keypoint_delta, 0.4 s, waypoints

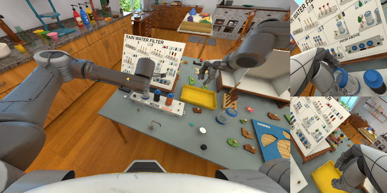R 317 351 408, 0 100 0, 0 0 100, 30, tips 15 27 134, 26 74 136, 7 73 135, -11 43 71. L 5 445 458, -1 100 -1, 8 0 -100, 55, tips 12 -12 134, 26 -81 136, 7 -85 136, -11 -43 71. Base. Head 0 50. Camera 592, 0 77 64, 100 0 0

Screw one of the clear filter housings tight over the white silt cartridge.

R499499500500501495500501504t499499500i500500500r500500500 L498499496457501535544501467t502475497i499513498m500511497r500500498 B500500500
